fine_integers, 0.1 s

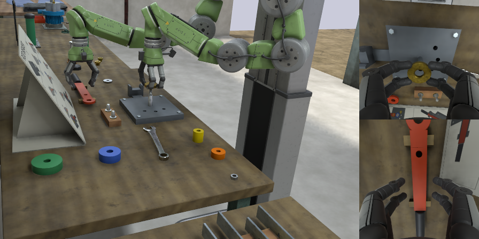R 558 -349 937, 0 8 -100, 100 1 0, 56, tips 18 -36 146, 18 36 146, -18 36 146, -18 -36 146. L 355 -113 983, 1 0 -100, -3 100 0, 28, tips 18 23 129, 18 -20 130, -18 -22 130, -18 22 130. Base. Camera 821 1112 1424, -40 -83 -39, -91 41 7
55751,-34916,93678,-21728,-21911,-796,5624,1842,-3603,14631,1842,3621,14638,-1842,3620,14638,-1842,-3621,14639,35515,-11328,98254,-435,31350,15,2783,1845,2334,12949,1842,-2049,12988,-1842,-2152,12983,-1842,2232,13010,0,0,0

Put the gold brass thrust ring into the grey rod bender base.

55737,-34935,93209,-21782,-21890,-822,5632,1842,-3609,14622,1842,3568,14651,-1842,3568,14651,-1842,-3568,14652,35499,-11320,98287,-433,31350,15,1321,1842,1891,12746,1842,-1169,12570,-1842,-1366,12703,-1842,1235,12579,1,1,2
